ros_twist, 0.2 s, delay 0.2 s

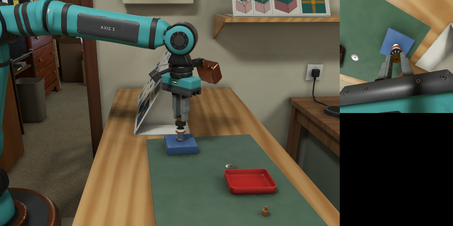R 785 5 115, 0 0 -100, -82 57 0, 20. Base. Camera 901 -863 450, -16 92 -35, 99 17 0

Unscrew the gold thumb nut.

twist: {linear: {x: 0.000, y: 0.000, z: 0.000}, angular: {x: 0.00, y: 0.00, z: -1.04}}
gripper: {position: 0.035}
cmd_vel: {linear: {x: 0.000, y: 0.000}, angular: {z: 0.00}}
